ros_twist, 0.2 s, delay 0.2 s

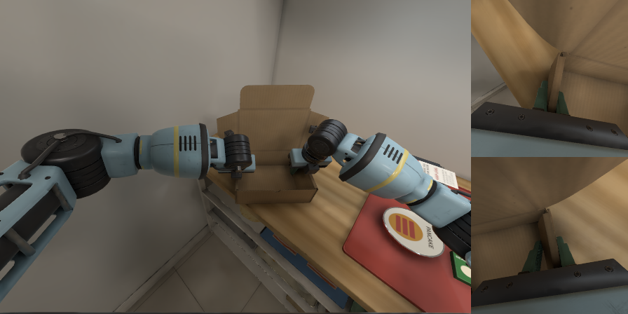R 579 -222 28, 30 2 -95, 4 -100 -1, 29. L 581 -1 23, 47 1 -88, 2 -100 0, 9. Base. Head 0 45. Camera 181 0 493, 71 0 -71, 0 -100 0

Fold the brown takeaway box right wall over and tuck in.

right_twist: {linear: {x: 0.000, y: -0.010, z: 0.001}, angular: {x: 0.00, y: 0.01, z: 0.01}}
right_gripper: {position: 0.017}
left_twist: {linear: {x: 0.000, y: 0.000, z: 0.000}, angular: {x: 0.00, y: 0.00, z: 0.00}}
left_gripper: {position: 0.004}
cmd_vel: {linear: {x: 0.000, y: 0.000}, angular: {z: 0.00}}
head: {pan: 0.00, tilt: 0.00}
